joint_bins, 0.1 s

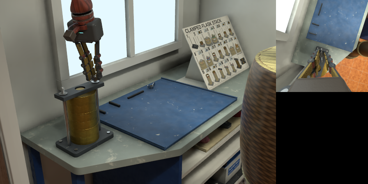R joints -28 29 34 75 -18 43 106, 621 246 227, 9 -19 -98, -91 -42 0, 18. Torso joints 445. Base. Camera -200 819 568, 68 -63 -38, -69 -73 -3

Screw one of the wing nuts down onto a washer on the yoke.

128 128 128 128 128 129 129 64 128 128 128 128
